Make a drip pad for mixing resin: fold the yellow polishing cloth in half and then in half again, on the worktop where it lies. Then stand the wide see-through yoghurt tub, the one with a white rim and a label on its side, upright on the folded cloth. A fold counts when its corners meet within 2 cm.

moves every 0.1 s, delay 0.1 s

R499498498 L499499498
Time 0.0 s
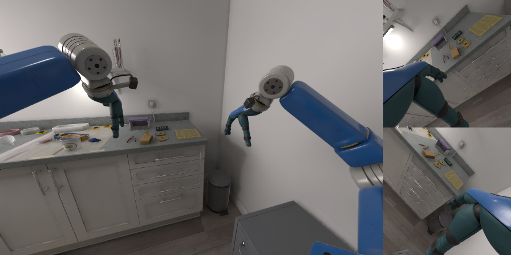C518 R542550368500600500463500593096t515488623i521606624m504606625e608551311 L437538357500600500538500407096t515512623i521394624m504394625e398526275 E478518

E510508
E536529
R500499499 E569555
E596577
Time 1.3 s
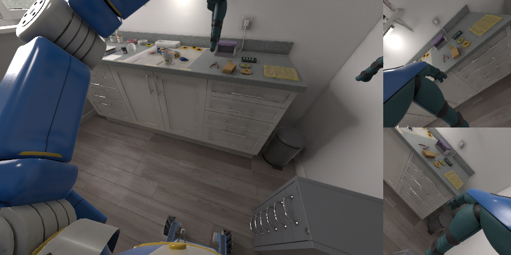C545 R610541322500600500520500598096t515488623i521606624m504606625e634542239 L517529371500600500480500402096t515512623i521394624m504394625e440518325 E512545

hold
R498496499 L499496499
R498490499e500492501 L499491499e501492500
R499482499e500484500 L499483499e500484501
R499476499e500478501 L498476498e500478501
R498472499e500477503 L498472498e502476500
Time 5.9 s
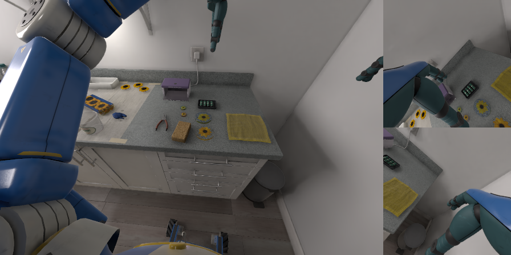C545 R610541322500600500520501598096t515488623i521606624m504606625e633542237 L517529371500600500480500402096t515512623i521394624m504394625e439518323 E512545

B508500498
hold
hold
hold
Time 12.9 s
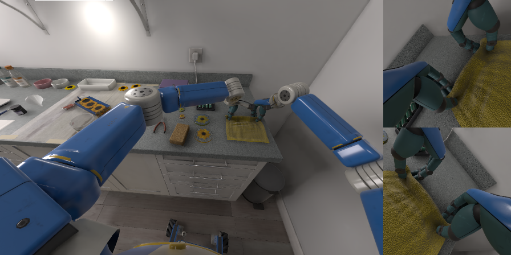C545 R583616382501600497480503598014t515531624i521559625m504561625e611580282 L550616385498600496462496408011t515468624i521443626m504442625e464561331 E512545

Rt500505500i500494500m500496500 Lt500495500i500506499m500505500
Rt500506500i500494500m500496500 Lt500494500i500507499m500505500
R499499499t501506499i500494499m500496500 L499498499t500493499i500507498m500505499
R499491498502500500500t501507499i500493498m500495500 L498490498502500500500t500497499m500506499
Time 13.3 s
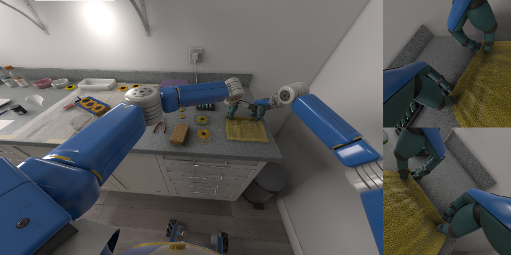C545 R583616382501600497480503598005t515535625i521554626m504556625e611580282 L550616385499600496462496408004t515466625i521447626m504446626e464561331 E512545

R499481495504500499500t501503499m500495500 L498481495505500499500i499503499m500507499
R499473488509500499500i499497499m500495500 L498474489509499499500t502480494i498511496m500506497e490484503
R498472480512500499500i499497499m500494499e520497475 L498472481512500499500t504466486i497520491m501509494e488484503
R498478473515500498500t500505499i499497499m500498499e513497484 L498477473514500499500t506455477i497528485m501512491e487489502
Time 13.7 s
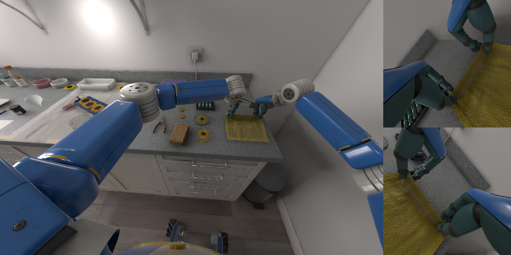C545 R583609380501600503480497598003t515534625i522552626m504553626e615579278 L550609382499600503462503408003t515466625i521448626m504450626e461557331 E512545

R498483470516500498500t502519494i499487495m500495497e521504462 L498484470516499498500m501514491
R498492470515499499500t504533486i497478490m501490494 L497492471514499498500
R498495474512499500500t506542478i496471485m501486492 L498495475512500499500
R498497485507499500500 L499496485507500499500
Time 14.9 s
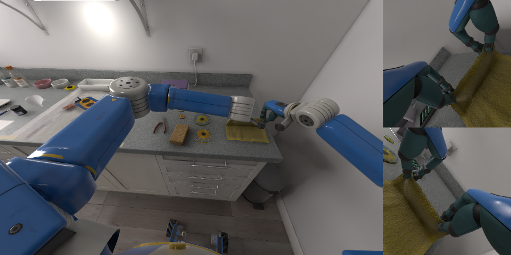C545 R582603364504594533478469592000t515536625i522551626m506551626e626583255 L550603367502594533463531412000t515463625i521448626m506448626e455556333 E512545

R497515470514500499500 L498516470514500499500e512508498
R498517477510500499500 L498518478510500499500e510510498
R498515487505500499500 L499515488e508510498
R498510495 L498510495501500500500
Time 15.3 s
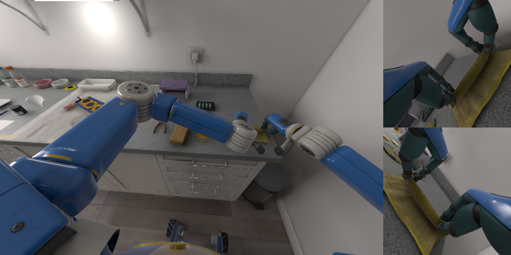C545 R582609354505587548478454586000t515536625i522551626m506551626e627591240 L549609357503587549464547419000t515463625i521448626m506448626e458559333 E512545

hold
hold
L499498499
hold
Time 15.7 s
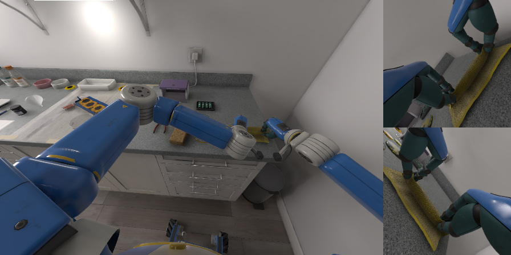C545 R581612352506587549478453585000t515536625i522551626m506551626e627593237 L549612356503587550464548420000t515462625i521448626m506448626e459561332 E512545

hold
hold
R499499500
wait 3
R499497499t504537481i497476487m499489492 L499497500t505463481i497525487m499511493
R499496500t502517492i499494496m498503497 L499496500t503484492i499506496m498498497
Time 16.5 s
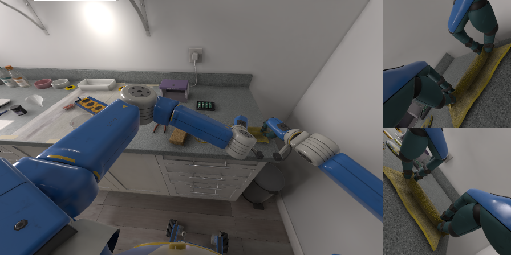C545 R582612353506587549478453585000t515536625i522551626m506551626e627593237 L549612356503587550464547420000t515462625i521448626m506448626e459561332 E512545

R499495500t500491499i500515500m498516499 L499495500t501510499i500485499m499486499
R499495500t500481500i499522500m500520500 L499495500t501519500i500478499m500483499
R499495500t500478501i499523499m500522501 L499495500t501523501i499477499m501481500
R499495500t500485500i500514499m500512500 L499495500t500516500i500486499m500488500
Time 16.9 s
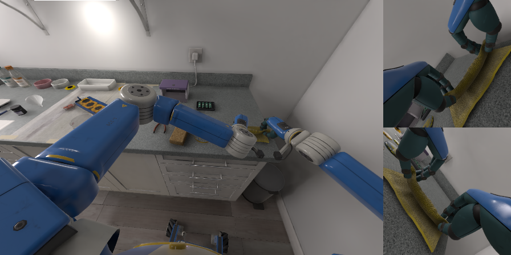C545 R582611353506587549478453585016t515532624i521562626m504564625e627592238 L549610356503587550464547420016t515468624i521437625m504436625e459560332 E512545

R499495500t500495500i500504499m500504500 L498495500t500505500i500496500
R498494499 L498495499m500499501
R498491494 L498492493
R497487487t500501500 L497486486i500501500m500501500
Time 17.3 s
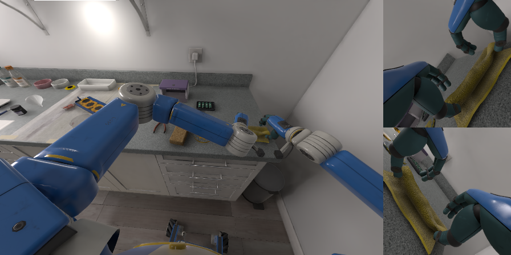C545 R582609353506587549478453585043t515518624i521575625m504575625e627591238 L549609356503587550464547420043t515482624i521424625m504424625e459560332 E512545

R494478481497500500500 L493476481496500500500
R491473480493499500500e506487500 L486468481493499501500e490482502
R488479488492493499500e510468507 L471470492493497500500e475481503
R487490498493487497500 L456476505494496499500
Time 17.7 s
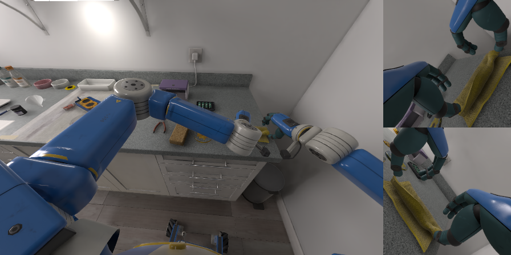C545 R580602347505589545478457587041t515519624i521575625m504575625e629586237 L546600350503589545464543417042t515482624i521425625m504425625e456555333 E512545

R487497504493485496500 L447482513495495499500
R485500506493484496500 L446485514496495499500e449490496
R484500506493483496500 L445487513496495499500e447490492
R484500506493484496500 L446491511496495500500e449491488
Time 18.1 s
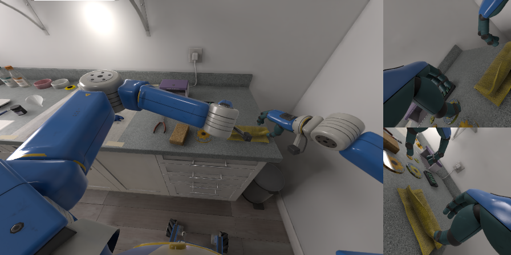C545 R574600347501593536458468585041t515519624i521575625m504575625e632575242 L526592353501592539470537412042t515482624i521425625m504425625e436550332 E512545

R484501506494484496500 L446495510496495500500e449493484
R483501507494483496500 L445498510496494499500e448496480
R483500507493483496500 L444498510496494499500e448493475
R482501507493484495500 L443499509495495499500
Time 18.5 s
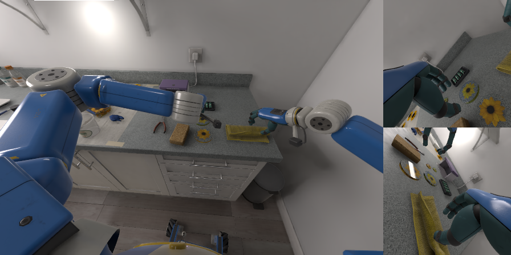C545 R568601349499596527436478574041t515519624i521575625m504575625e631573252 L503590358500594533477532408042t515482624i521425625m504425625e414547326 E512545

R482501507494484495500 L444498508495495499500
R482500507494484496500 L444498507496495500500
R483502506493484496500 L444499506496495500500
R483502506493483496500 L444499505496494499500e464484457
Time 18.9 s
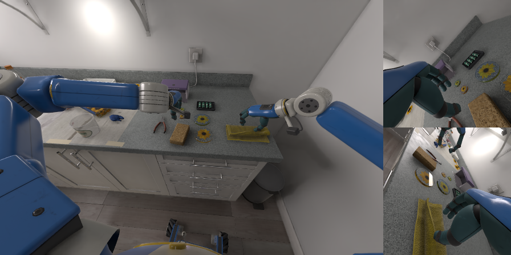C545 R561602352500598518419490558041t515519624i521575625m504575625e626573265 L480590361499596527484526405042t515482624i521425625m504425625e393543311 E512545

R483501507494483496500 L445498504496494499500
R483501507494484496500 L445498503496495499500
R483501506494484495500 L444498502496495499500
R483501506494484495500 L444498501496495499500
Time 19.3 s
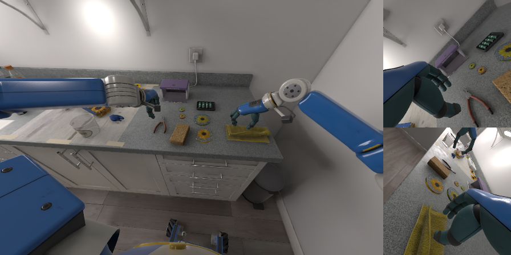C545 R554603355503600508407500537041t515519624i521575625m504575625e618573278 L456590363498598521492521402042t515482624i521425625m504425625e379537292 E512545

R483501506493484496500 L445498500496495500500
R484501506494485496500 L444498500495495500500
R491501504496490497500 L444497499495495499500
L445496497496495499500
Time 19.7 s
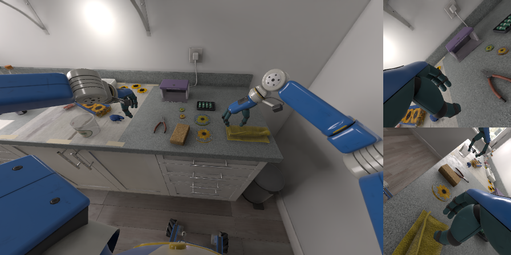C545 R547605358509600500401509513041t515519624i521575625m504575625e608571290 L432590363498599514500514401042t515482624i521425625m504425625e374531273 E512545

R501499498 L446495496496495499500
L446495495496494500500
L446495495496494500500
L446496494496495500500
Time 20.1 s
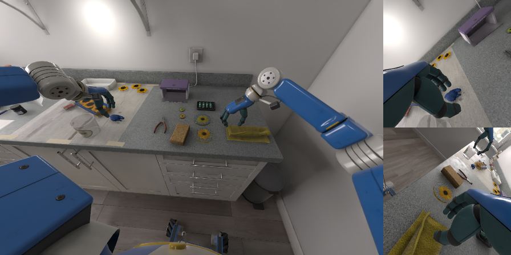C545 R546605358510599499401510510041t515519624i521575625m504575625e606571291 L408589362499600508508508401042t515482624i521425625m504425625e373526260 E512545

L446495494496495499500e499500486
L451495493497496499500e499501490
L460495494498497500500
L470496495498497500500
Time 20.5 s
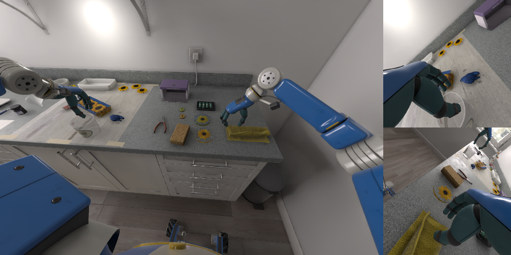C545 R546605358510599499401510510041t515519624i521575625m504575625e606571291 L385588359500600502515502401042t515482624i521425625m504425625e373525253 E512545

L485497497
L495498499499499501500
R501498499 L500498499
hold
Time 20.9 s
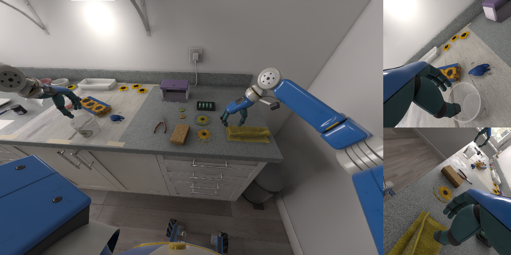C545 R546605358510599499401510510041t515519624i521575625m504575625e606571291 L377587358500600500518500402042t515482624i521425625m504425625e373524252 E512545

hold
hold
L502498498
R502499498 L503498498
hold
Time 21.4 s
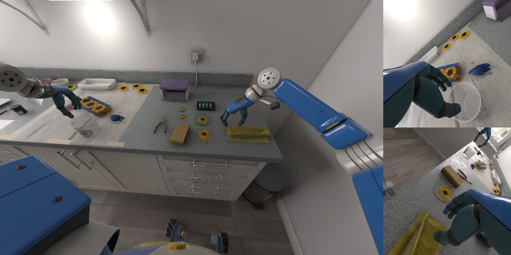C545 R546605358510599499401510510041t515519624i521575625m504575625e606571291 L377587358500600500518500402042t515482624i521425625m504425625e373524252 E512545

L502498499
hold
hold
R507498499500508499500t500504500i500496500m500495500
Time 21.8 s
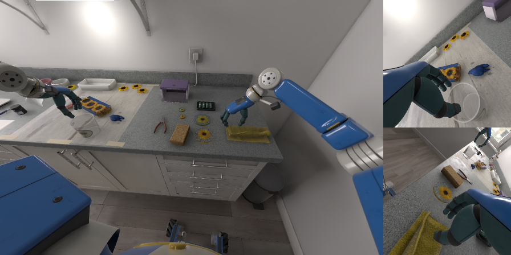C545 R546605358510599499401510510041t515519624i521575625m504575625e606571291 L377587358500600500518500402042t515482624i521425625m504425625e373524252 E512545

R514498500499516498500
R517498500498519498500t500504500m500495500
R516498499498519498500t500504500i500496500m500495500
R516498500498519498500m500495500
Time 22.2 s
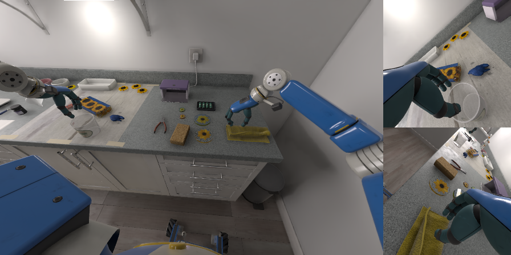C545 R552605358512599494406513531033t515522624i521571625m504570625e610570288 L377587358500600500518500402042t515482624i521425625m504425625e373524252 E512545

R516499500498519498500t500503500i500497500m500495500
R516499500498519498500t500504500i500497500m500495500e509492493
R517498500498519497500i500497500m500495500
R516497500498518497500t500504500i500497500m500495500
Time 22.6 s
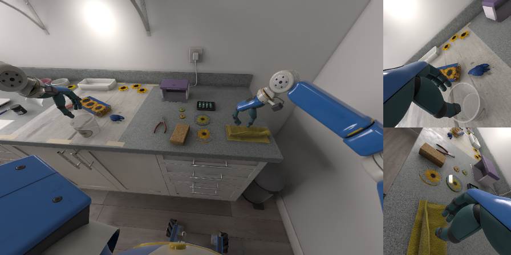C545 R558604359513598488419517556024t515526624i521567625m504564625e614568284 L377587358500600500518500402042t515482624i521425625m504425625e373524252 E512545

R516498500498518498500t500504500i500497500m500495500
R517498500499519498500t500504500i500497500m500495500
R517499500498519497500t500504500i500497500
R516499500498519497500t499504500i500496500
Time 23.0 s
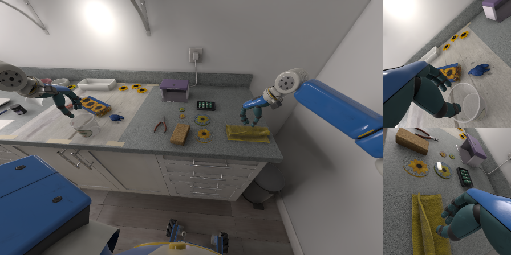C545 R565604359512598481438522575015t516531624i521564625m504558625e617565281 L377587358500600500518500402042t515482624i521425625m504425625e373524252 E512545

R515498500498518498500t499504500
R513499500498518498500t500504500i500496500
R511502500498518497500t500504500i500496500
R511511499499513498500i500496500
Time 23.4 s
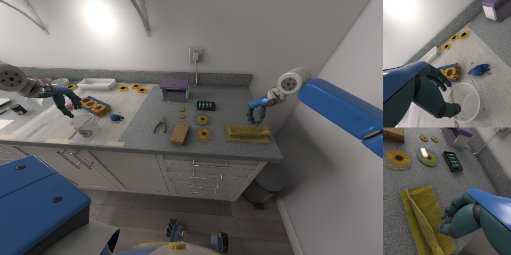C545 R571604359509596475462527588008t515535624i521559625m504557625e618563280 L377587358500600500518500402042t515482624i521425625m504425625e373524252 E512545

R511519499500507499500t501506498i500497499m500498499
R508522499t500500499i501500500m500499500
R504519499500501500500t500499500i500500501m499500500
R501511499i500500501m500501500
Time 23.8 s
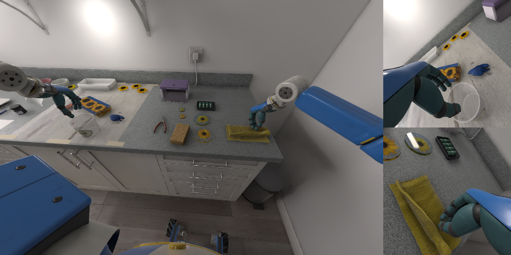C545 R574612359508596473471528592002t516539623i521557625m504555625e619566279 L377587358500600500518500402042t515482624i521425625m504425625e373524252 E512545

Rm500499500
Rt501508498i500495498m501496499
Rt501514495i499491496m500494498
Rt501511496i499493497
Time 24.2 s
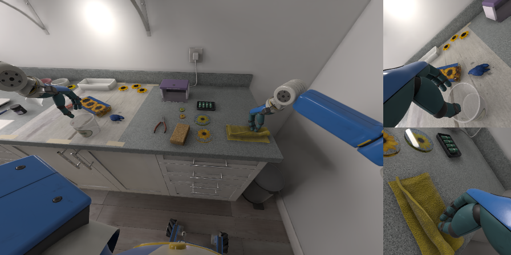C545 R574614359508596473472528592000t516540623i521554625m504554625e619567278 L377587358500600500518500402042t515482624i521425625m504425625e373524252 E512545

Rt499495502i500503501m500504501
hold
hold
hold
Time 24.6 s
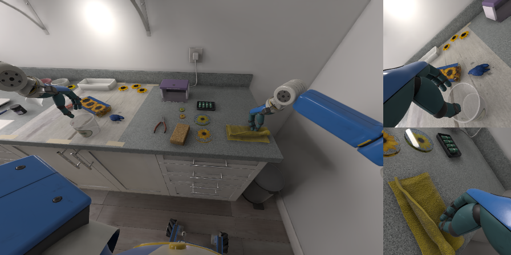C545 R574614359508596473471528592001t515539624i521555625m504555625e619567278 L377587358500600500518500402042t515482624i521425625m504425625e373524252 E512545

hold
hold
R502499497505500501500t500496500i500504500m500504500
R502500495510500503500t500484500i500516500m500515500
R503500493510500503500t500473500i500527500m500522500
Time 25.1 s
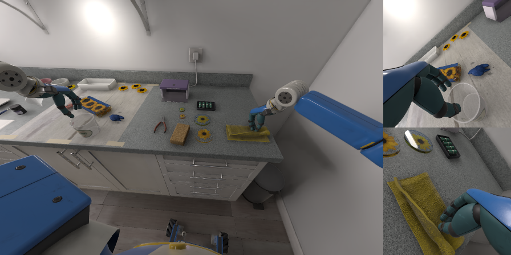C545 R574614359507597478471523593007t515536624i521558625m504558625e620567277 L377587358500600500518500402042t515482624i521425625m504425625e374524252 E512545

R502499493507500502500t500476500i500526500m500519500
R502499495505500502500i500522499m500521499
R501500496504500502500i500514499m500517499
R502500496503500501500i500510499m500513499
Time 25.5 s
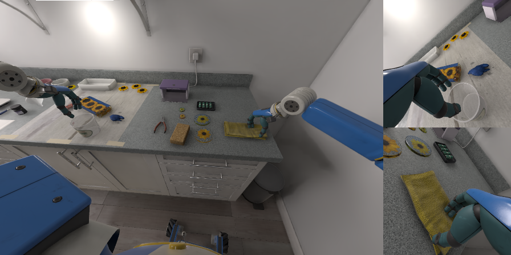C545 R575614358504599488471512595058t515511625i521586625m504583625e624569271 L377587358500600500518500402042t515482624i521425625m504425625e373524253 E512545

R502500495503500501500
R502499495i500501500
R502499495502500501500i500498501m499500501
R502500496i500496501m499498501
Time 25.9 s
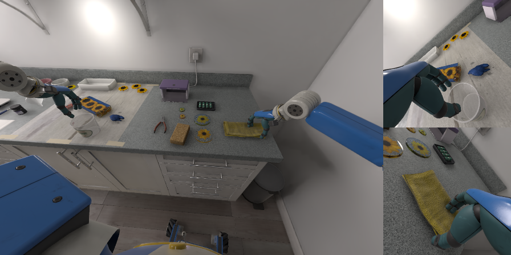C545 R575614356503600492470508595068t515509625i521593624m504592624e626569267 L377587358500600500518500402042t515482624i521425625m504425625e373524253 E512545

R501500496501500501500i500495501m499496501
R501499495502500500500i501494501m500495501
R502499495i501494501m500495501
R502499495501500501500m501495501
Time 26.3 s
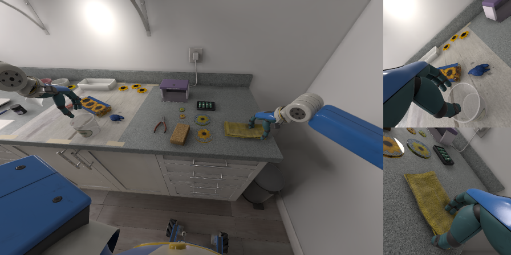C545 R575614355502600495470506595063t515509625i521587625m504588625e627569264 L377587358500600500518500402042t515482624i521425625m504425625e373524252 E512545

R502499496501500501500i500496500
R502500496m500497500
R502500496501500500500i500499500
R502499496t501505500i499498500m500498500
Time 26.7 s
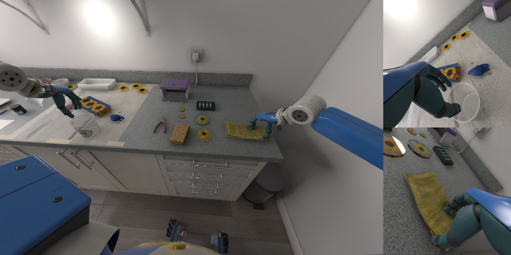C545 R576615353501600496470504595059t515510625i522583626m504584626e628569263 L377587358500600500518500402042t515482624i521425625m504425625e373524252 E512545

R501499495t501508499i499496499m500497499
Rt501506500i500497500e501496499
Ri500497500m500497500
Rt500501500m500497500
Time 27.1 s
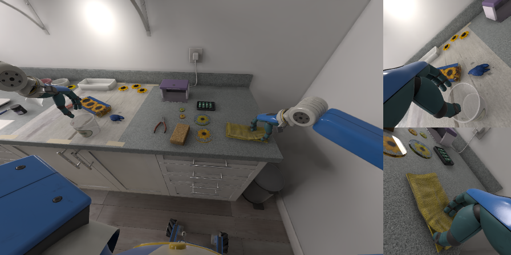C545 R576615352501600497470504595050t516516624i521581625m504581625e629569261 L377587358500600500518500402042t515482624i521425625m504425625e373524252 E512545

R501499499
Rt500504500i500496500m500497500
R501496498t501516497i500488498m500493499
R501492498t502530492i500479496m500489498
R500483497t503535489i499476494m500486497
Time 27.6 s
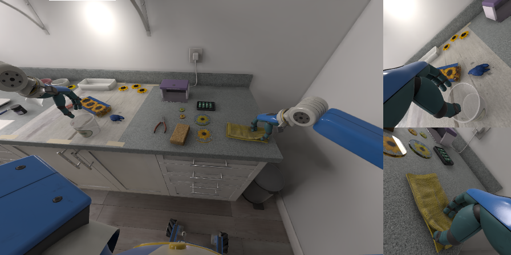C545 R576614352501600496470504595041t516520624i521576625m504577625e629568261 L377587358500600500518500402042t515482624i521425625m504425625e373524252 E512545

R499477497501499500500t501520494i499486497m500489498
R494479499501494500500t498477506i500515503m500506502
R488487501499489500500t498469507i501518504
R489493502499489500500t498469506i501518503
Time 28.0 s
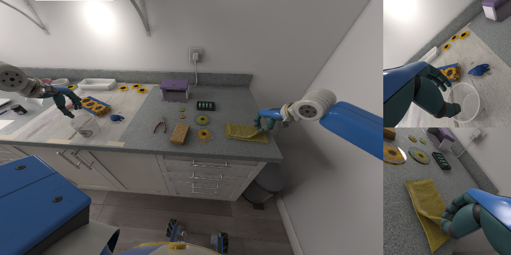C545 R575607352502600497467503594005t517543619i520561623m504565623e629565261 L377587358500600500518500402042t515482624i521425625m504425625e373524253 E512545

Rt499488501i501506500
R500499500t500500499i500499499
Rt500504499m500501500
R500498498500499500500
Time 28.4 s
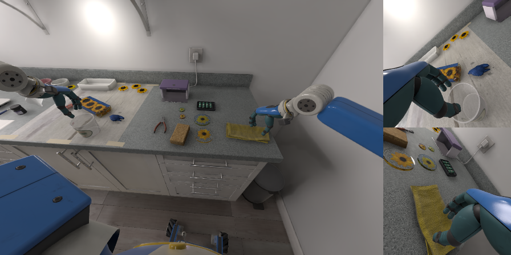C545 R572606352502600496458504591044t515516625i521576625m504574625e628565264 L377587358500600500518500402042t515482624i521425625m504425625e373524252 E512545

R494498501500493500500
R487498504500486499500
R483499505499483499500
R482499505499482499500
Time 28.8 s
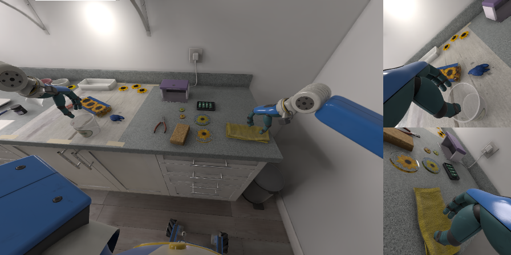C545 R570605354503600497449504586041t515519624i521575625m504575625e627566266 L377587358500600500518500402042t515482624i521425625m504425625e373524253 E512545

R483498505499482499500
R483498505500482500500
R483498505500482500500
R483498505500482499500
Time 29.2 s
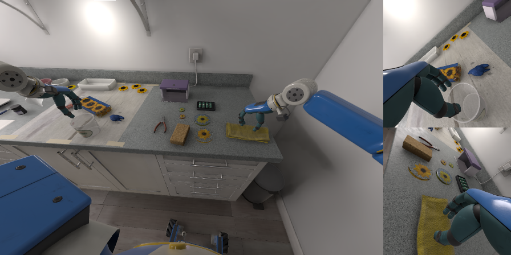C545 R562605356505600496428506569041t515519624i521575625m504575625e622568274 L377587358500600500518500402042t515482624i521425625m504425625e373524252 E512545

R483498505499482499500
R483498505499482499500
R483498505499483499500
R483498505500483499500
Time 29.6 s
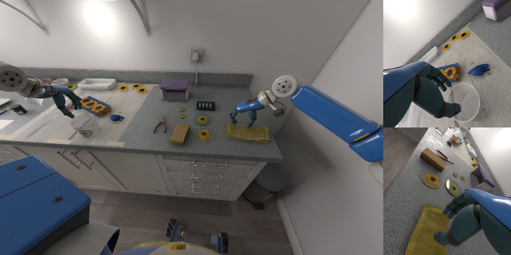C545 R554605359507600497412508547041t515519624i521575625m504575625e615569282 L377587358500600500518500402042t515482624i521425625m504425625e373524252 E512545

R484498505500482499500
R484498504499482500500
R490499502499489500500
R497499500500496500500
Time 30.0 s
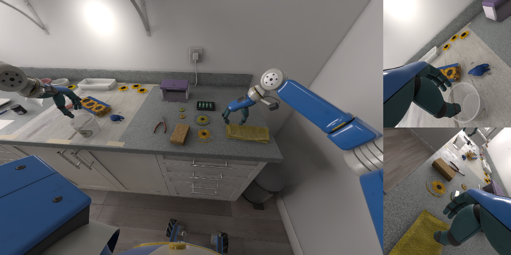C545 R547605361509600498403509522041t515519624i521575625m504575625e607569290 L377587358500600500518500402042t515482624i521425625m504425625e373524252 E512545

hold
hold
hold
hold
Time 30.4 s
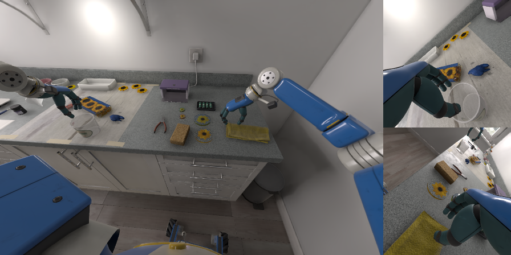C545 R546605361509600498402509519041t515519624i521575625m504575625e606569291 L377587358500600500518500402042t515482624i521425625m504425625e373524252 E512545

hold
R501499500
hold
hold
hold
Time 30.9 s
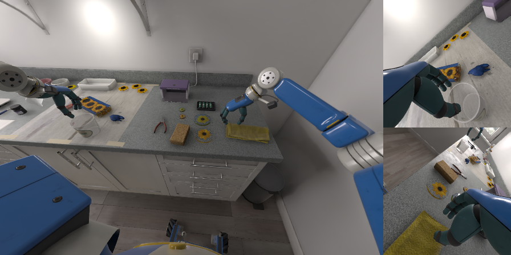C545 R546605362509600498402509519041t515519624i521575625m504575625e606569291 L377587358500600500518500402042t515482624i521425625m504425625e373524252 E512545

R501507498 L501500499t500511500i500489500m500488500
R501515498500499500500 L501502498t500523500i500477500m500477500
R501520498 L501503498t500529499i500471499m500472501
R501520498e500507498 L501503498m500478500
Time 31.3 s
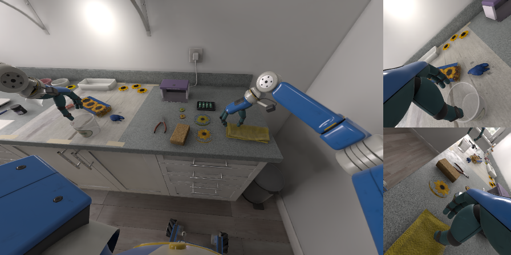C545 R546611362509600498402509518041t515519624i521575625m504575625e606572291 L377588358500600500518500402082t515501625i521404626m504405626e373524252 E512545

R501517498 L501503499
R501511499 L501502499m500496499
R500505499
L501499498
